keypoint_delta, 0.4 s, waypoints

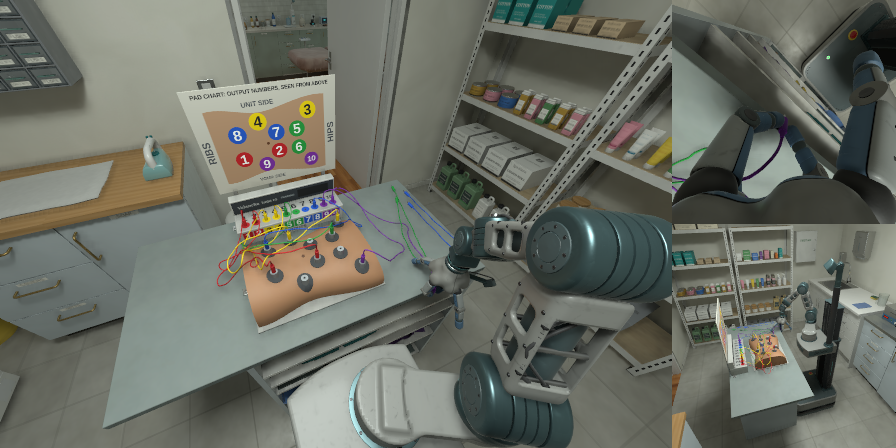R 307 685 386, -4 100 9, -93 0 -37, 8, tips 0 -13 157, 111 0 148, 0 14 157, -111 0 148. Base. Camera 1567, 0 71 70, 100 0 0

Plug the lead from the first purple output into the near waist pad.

R503487492493500499507500504t500516491i495500504m500476485r505500504 B500500501
